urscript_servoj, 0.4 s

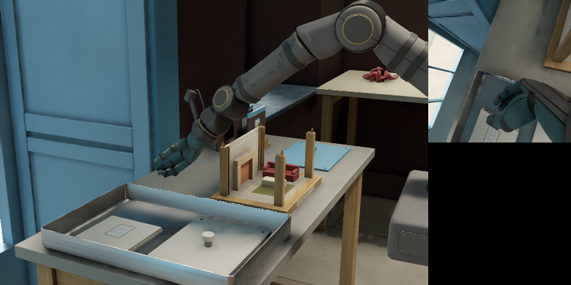R joints -6 48 -4 81 40 14 86, 691 77 133, 69 63 -36, 13 -59 -79, 19, tips 13 24 105, 18 55 105, 3 55 106. Torso joints 558. Base. Camera 69 1121 538, 41 -87 -28, -91 -42 0
servoj([-0.1064, 0.8430, -0.0734, 1.4134, 0.6927, 0.2432, 1.4988])
rq_move(196)
set_thumb([0.013, 0.024, 0.105])
set_index([0.018, 0.055, 0.105])
set_middle([0.003, 0.055, 0.106])
set_torso([0.558])
set_base([0.000, 0.000, 0.0000])

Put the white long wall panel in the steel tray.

servoj([0.4585, 0.6995, 0.4724, 1.6766, 0.6058, 0.1106, 0.8954])
rq_move(195)
set_middle([0.004, 0.055, 0.106])
